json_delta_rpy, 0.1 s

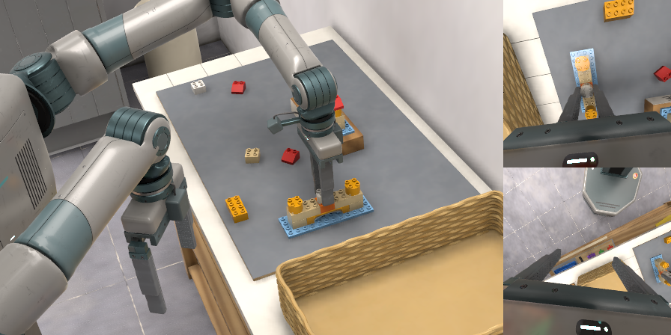R 495 -169 1039, 0 0 -100, 0 100 0, 128. L 615 302 814, 0 0 -100, -55 83 0, 30. Base. Camera 968 -985 1931, -29 74 -61, 95 27 -13

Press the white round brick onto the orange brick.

{"left": {"position": {"x": 0.0, "y": 0.0, "z": -0.7}, "grip": 0.00}}
